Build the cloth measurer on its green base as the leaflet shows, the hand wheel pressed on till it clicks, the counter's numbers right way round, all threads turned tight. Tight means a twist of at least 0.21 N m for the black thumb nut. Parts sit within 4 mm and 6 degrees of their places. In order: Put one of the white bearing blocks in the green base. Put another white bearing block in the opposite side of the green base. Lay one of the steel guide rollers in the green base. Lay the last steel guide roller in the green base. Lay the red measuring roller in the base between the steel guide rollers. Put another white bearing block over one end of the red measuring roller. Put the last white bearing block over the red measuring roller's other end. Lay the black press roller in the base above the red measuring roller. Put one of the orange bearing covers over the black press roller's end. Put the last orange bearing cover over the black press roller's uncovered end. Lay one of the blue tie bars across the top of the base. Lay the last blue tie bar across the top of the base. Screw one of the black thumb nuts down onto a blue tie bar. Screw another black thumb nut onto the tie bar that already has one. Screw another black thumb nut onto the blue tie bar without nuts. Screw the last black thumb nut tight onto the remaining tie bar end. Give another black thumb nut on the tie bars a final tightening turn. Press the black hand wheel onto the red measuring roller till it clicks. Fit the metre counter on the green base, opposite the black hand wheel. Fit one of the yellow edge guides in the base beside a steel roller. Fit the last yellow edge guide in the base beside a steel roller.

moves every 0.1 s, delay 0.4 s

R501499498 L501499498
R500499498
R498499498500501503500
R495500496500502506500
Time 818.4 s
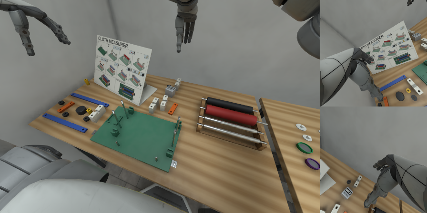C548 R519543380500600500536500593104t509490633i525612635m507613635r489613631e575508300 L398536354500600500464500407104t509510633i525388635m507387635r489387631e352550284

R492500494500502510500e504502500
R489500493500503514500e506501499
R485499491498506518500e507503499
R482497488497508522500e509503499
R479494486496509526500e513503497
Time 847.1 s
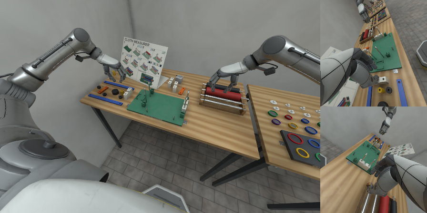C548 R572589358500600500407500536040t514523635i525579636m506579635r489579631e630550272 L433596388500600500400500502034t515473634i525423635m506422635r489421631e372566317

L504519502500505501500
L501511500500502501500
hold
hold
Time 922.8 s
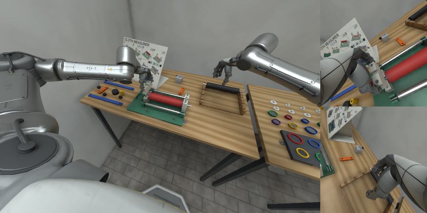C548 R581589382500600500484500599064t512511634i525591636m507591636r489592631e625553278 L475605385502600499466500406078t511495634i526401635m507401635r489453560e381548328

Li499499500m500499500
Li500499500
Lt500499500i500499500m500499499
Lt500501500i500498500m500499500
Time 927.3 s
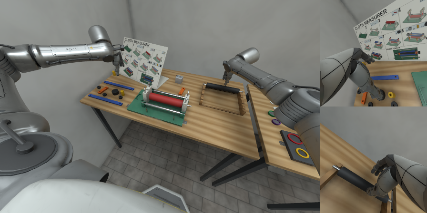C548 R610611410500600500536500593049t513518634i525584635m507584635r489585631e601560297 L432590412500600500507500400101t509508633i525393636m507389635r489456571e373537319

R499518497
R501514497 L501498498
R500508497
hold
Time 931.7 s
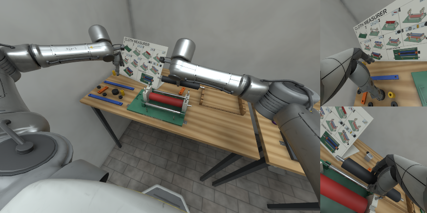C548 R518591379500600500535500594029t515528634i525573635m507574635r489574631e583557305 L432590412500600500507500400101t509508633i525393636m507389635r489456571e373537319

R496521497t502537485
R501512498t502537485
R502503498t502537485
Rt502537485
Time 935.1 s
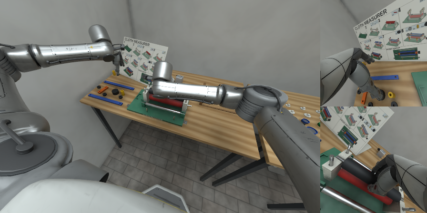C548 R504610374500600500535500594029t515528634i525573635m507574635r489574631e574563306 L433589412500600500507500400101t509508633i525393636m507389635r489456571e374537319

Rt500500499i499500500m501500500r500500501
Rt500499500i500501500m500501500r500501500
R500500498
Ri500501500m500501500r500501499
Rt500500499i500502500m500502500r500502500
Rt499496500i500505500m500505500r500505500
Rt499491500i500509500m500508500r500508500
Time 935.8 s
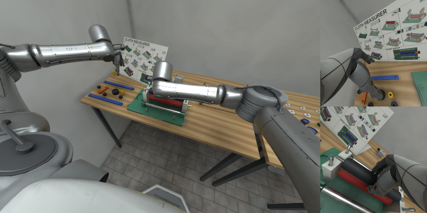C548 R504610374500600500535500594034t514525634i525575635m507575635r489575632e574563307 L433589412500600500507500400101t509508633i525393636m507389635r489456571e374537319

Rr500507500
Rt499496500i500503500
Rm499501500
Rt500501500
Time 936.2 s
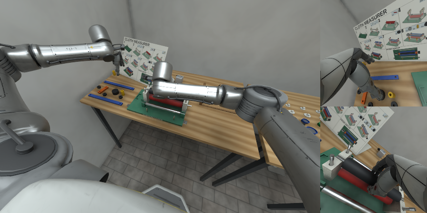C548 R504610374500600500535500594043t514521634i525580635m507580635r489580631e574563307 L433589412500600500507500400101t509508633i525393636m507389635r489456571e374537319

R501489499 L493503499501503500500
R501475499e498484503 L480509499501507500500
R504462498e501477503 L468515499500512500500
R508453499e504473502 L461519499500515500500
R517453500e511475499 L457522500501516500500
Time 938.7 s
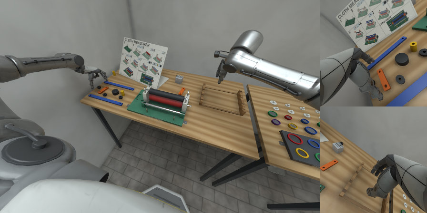C548 R581589382500600500535500594050t513518634i525584635m506584635r489584631e621553283 L387618413500600500451500413101t509508633i525393636m507389635r489456571e365540309

L501504498
R500499499500501500500 L501513498
R500499499 L501519499500501500500
L501521499
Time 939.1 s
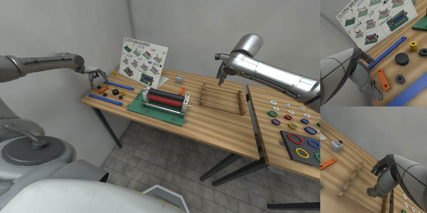C548 R581590382500600500535500594050t513518634i525584635m506584635r489584631e621553283 L387618413500600500451500413101t509508633i525393636m507389635r489456571e365540309

L501518498
L501514498
L501509498
hold
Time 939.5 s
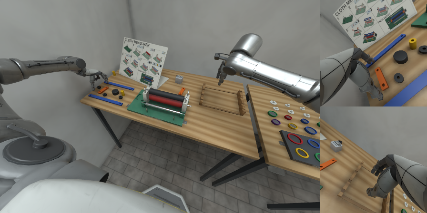C548 R581590382500600500536500593050t513518634i525584635m506584635r489584631e621553283 L387625413500600500450500413101t509508633i525393636m507389635r489456571e366544310

hold
hold
hold
hold
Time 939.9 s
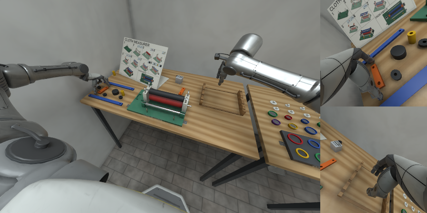C548 R581590382500600500536500593050t513518634i525584635m506584635r489584631e621553283 L387631413500600500451500413101t509508633i525393636m507389635r489456571e366546311

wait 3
L500500499
L500503499
L501505499
L501505499
L500504498
L501499499500500500500m499500500
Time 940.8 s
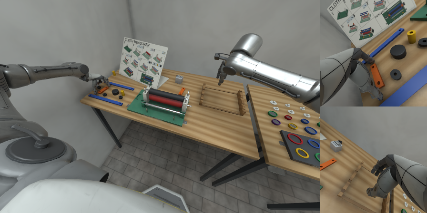C548 R581590382500600500536500593050t513518634i525584635m506584635r489584631e621553283 L387631413500600500450500413101t509508633i525393636m507389635r489456571e366547311

L501498499
hold
L500499498
hold
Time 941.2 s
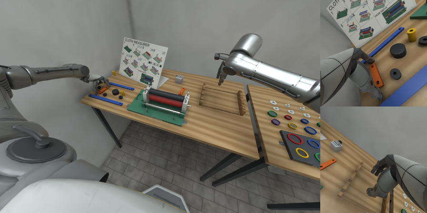C548 R581590382500600500536500593050t513518634i525584635m506584635r489584631e621553283 L387632413500600501450501413101t509508633i525393636m507389635r489456571e366547312

hold
Lt500499501i500495499m500501501
L501499498500500501500t501495500i500499499m500505500
Lt501494500i500501499m500506500
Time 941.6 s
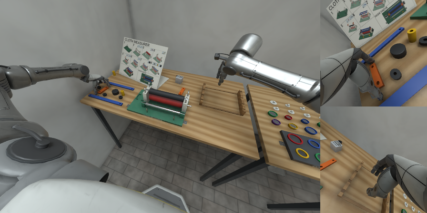C548 R581590382500600500536500593050t513518634i525584635m506584635r489584631e621553283 L387632413500600501450501413101t509508633i525393636m507389635r489456571e366547311

Lt500498500i500505500
Li500505500m500506501
Li500505500m500506500
Li500505500
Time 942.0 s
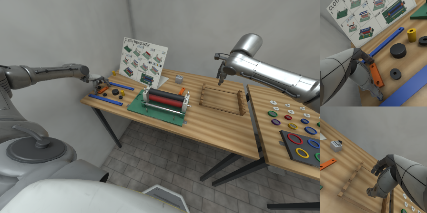C548 R581590382500600500536500593050t513518634i525584635m506584635r489584631e621553283 L387632413500600501450501413100t509507633i525391636m507391635r489456571e366547311

Lt499505499i501505500m500505500
Li501505500m500506501
Li500505500
Li500505500m500505501
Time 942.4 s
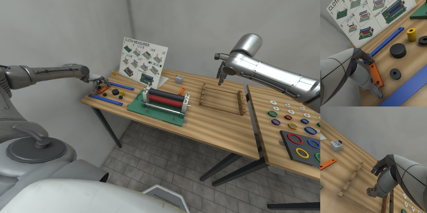C548 R581590382500600500536500593050t513518634i525584635m506584635r489584631e621553283 L387632413500600501450501413092t509505634i525398635m506397635r489456571e366547311

Li500505500m500505500
Li500505500
Li500505500m500505500
Li500505500m500505500
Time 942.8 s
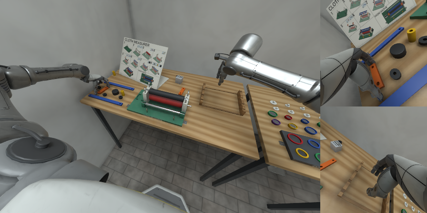C548 R581590382500600500536500593050t513518634i525584635m506584635r489584631e621553283 L387632413500600501450501413091t509510633i526404635m506401635r489456571e366547311

Li500505500m500505500
Li500505500m500505500
Li499500500m500505500
Lm500505500
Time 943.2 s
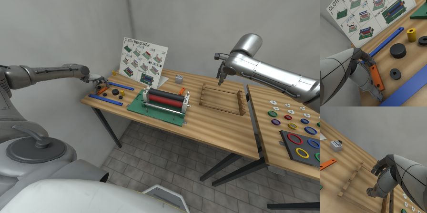C548 R581590382500600500536500593050t513518634i525584635m506584635r489584631e621553283 L387632413500600501450501413087t509510633i526410635m506404635r489456571e366547311

Lm500505500
Lm500505500
Lt500490503i500503500m500502500
Lt501478504i500509499m500507499r500500497
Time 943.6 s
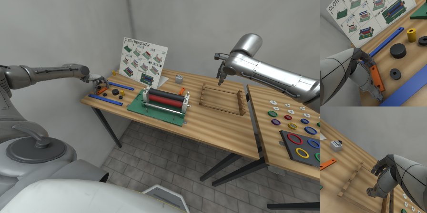C548 R581590382500600500536500593050t513518634i525584635m506584635r489584631e621553283 L387632413500600501450501413083t509510633i526411635m506410635r489456571e366547311

Lt501467504i499514499m500512498
Lt500467503i499515498m500514497r500500497
Lt500469502m500515496r500500497
Lt500470502r500500497
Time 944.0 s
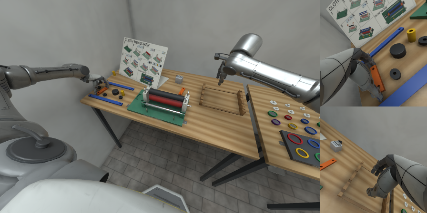C548 R581590382500600500536500593050t513518634i525584635m506584635r489584631e621553283 L387632413500600501450501413080t509508634i525412635m507411635r489456570e366547311

Lt500470502r500500497
Lt500469502m499515497r500499497
Lt500469502m499514497r500499497
L503491498t500469503r500499497
L508477496500499500500t500469503r500499498
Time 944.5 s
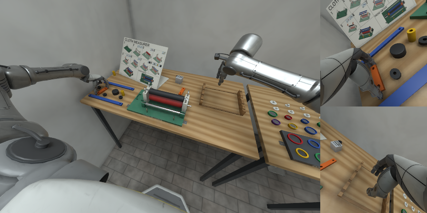C548 R581590382500600500536500593050t513518634i525584635m506584635r489584631e621553283 L387632413500600501450500413079t509507634i526412635m507412635r489456565e366547311

L521470492500498500500t500469503
L537473487500498500500t500469502r500498499
L546478484500497500500t500469502
L549480484500497500500t500469502
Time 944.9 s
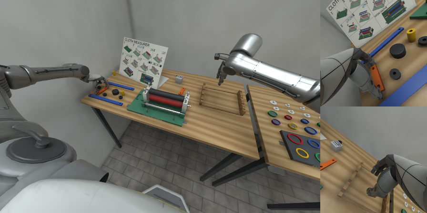C548 R581590382500600500536500593050t513518634i525584635m506584635r489584631e621553283 L388630413500600500451500413079t509507634i526412635m507412635r489455562e365544310

L549481484500497499500t500470502
L548480484500497499500t500470502
L548480483500497499500t500470502
L548480484500497500500t499470502
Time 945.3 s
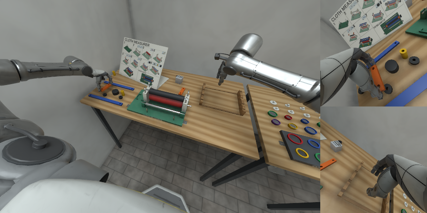C548 R581590382500600500536500593050t513518634i525584635m506584635r489584631e621553283 L404619408499600501454500411078t509507634i526412635m507412635r489453560e364538307

L548480484499497500500t499470503
L548480484499497499500t499470502e510503515
L548481484500497499500t499470502
L549481484500498500500t499470502
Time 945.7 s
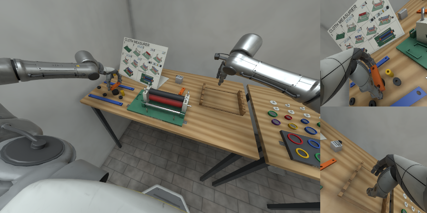C548 R581590382500600500536500593050t513518634i525584635m506584635r489584631e621553283 L425611401500600501458501409078t509507634i526412635m507412635r489453560e365538308

L548480483500498500500t499470502
L548480483500497499500t499470502
L547481484500497499500t499470502
L546481485499498500500t499470502
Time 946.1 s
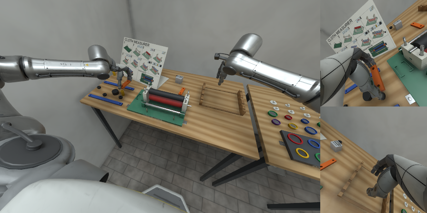C548 R581590382500600500536500593050t513518634i525584635m506584635r489584631e620553283 L446603395500600501463500407078t509507634i526412635m507412635r489453560e369539315

L537488487499498500500t499470502
L524499491t499470502e518506516
L512504495t499470502e511503509
L504502497t499470502e504504504
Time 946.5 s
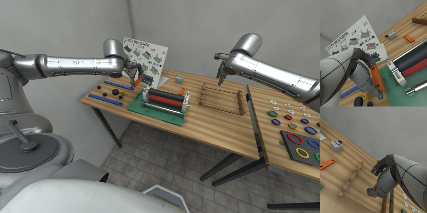C548 R581590382500600500536500593050t513518634i525584635m506584635r489584631e620553283 L466594388500600501467501406078t509507634i526412635m507412635r489453560e378543325

Lt499470502e502504502
Lt499470502
Lt499470503
Lt499470503
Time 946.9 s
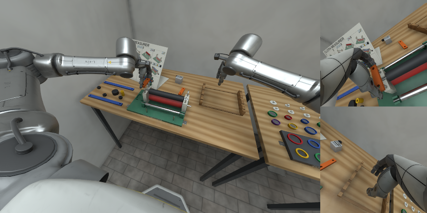C548 R581590382500600500536500593050t513518634i525584635m506584635r489584631e620553283 L475594385500600500468500405078t509507634i526412635m507412635r489453560e382545329

Lt498470503
L500499499t498470502
Lt498470502
Lt498470502
Lt498471502
Lt498471503
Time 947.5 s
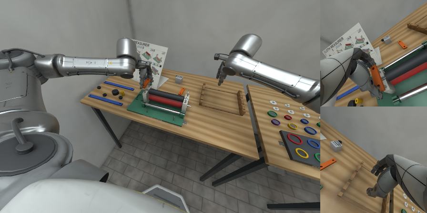C548 R581590382500600500536500593050t513518634i525584635m506584635r489584631e620553283 L475595385500600500468500405079t509507634i526412635m507412635r489453560e383545329

L500500498t498471503
L500502498t498471503
L500503498501499499500t498470503
L500504498t498470503
L500504498500500500500t498471503
L501505498t498471503
L501505499t498471503
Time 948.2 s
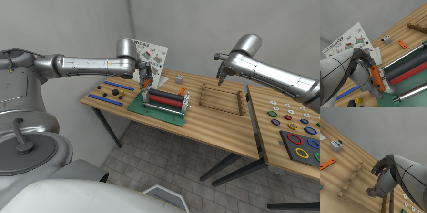C548 R581590382500600500536500593050t513518634i525584635m506584635r489584631e620553283 L475596385501600500468500405079t509507634i526413635m507412635r489453560e382546329

L501505498t498470503
L500507498t498470503m500513498
L500499499t498470503
Lt498470503
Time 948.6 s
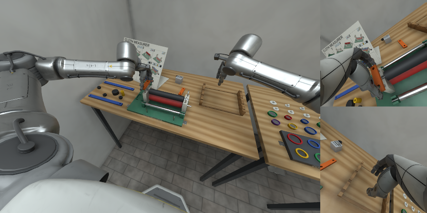C548 R581590382500600500536500593050t513518634i525584635m506584635r489584631e620553283 L475598385501600500469501405079t509507634i526413635m507412635r489453560e382547329

Lt498471503
Lt498470503i499513499
Lt498470503
Lt498471503
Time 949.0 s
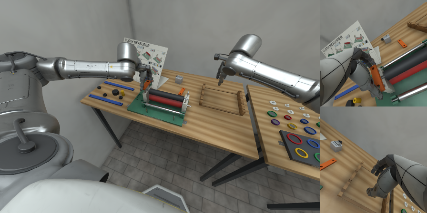C548 R581590382500600500536500593050t513518634i525584635m506584635r489584631e620553283 L475597385501600500469500405079t509507634i526413635m507412635r489453560e382547329

Lt498471502
Lt498471502
L499501499t498471502
Lt498471502
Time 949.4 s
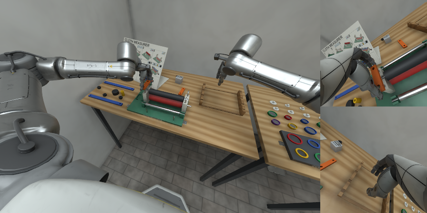C548 R581590382500600500536500593050t513518634i525584635m506584635r489584631e620553283 L475597385501600500469501405079t509507634i526413635m507412635r489453560e382547329

L500501498t498471502
L500502498500500499500t498471502m499514497
L501502498t498471502i499514498
Lt498471502
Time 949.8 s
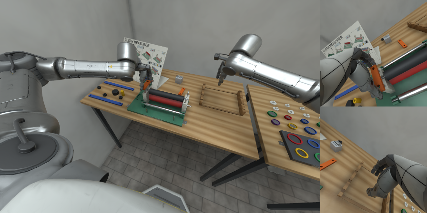C548 R581590382500600500536500593050t513518634i525584635m506584635r489584631e620553283 L475598385501600501469501405079t509507634i526413635m507412635r489453560e382547329

L501502499t498471502
Lt498471503
L500503499t498471503m499513498
L499504499t498470503i499513499
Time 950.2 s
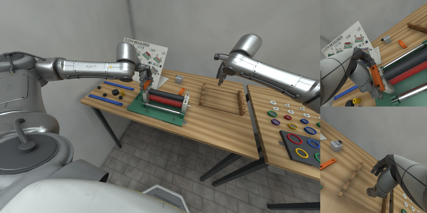C548 R581590382500600500536500593050t513518634i525584635m506584635r489584631e620553283 L475598385502600501469501405078t509507634i526413635m507412635r489453560e382547329

L499507499t498470503
L500509499t498470503
L500511499t498470503
L499499500t501467503i498513498m500513497
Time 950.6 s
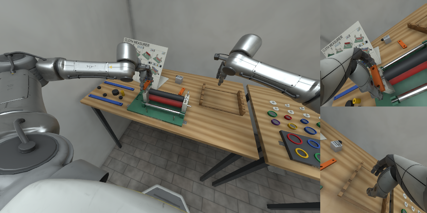C548 R581590382500600500536500593050t513518634i525584635m506584635r489584631e620553283 L475598385502600501469501405079t509508633i526413635m507413635r489453560e382547329

Lt501467503
L500500499t501467503
Lt501468503
Lt501468503
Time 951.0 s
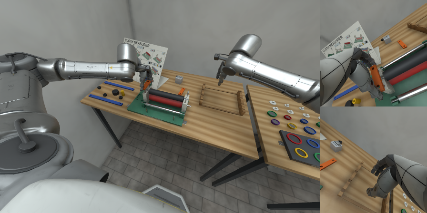C547 R581590382500600500536500593050t513518634i525584635m506584635r489584631e620554284 L476598386502600501469501405079t509508633i526413635m506412635r489453560e382548329

Lt500469503
L500500499t500469503m499515497
L500501499t500469503
Lt500469503
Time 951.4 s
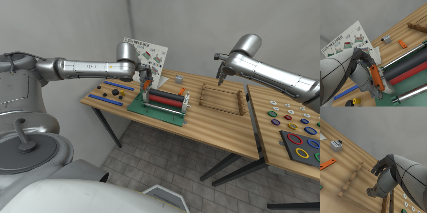C548 R581590382500600500536500593050t513518634i525584635m506584635r489584631e620553283 L475598385502600501469501405079t509507634i526412635m507411635r489453560e382547329

Lt500469503
L500500499t500469503
L500499498t500469503
Lt500469503
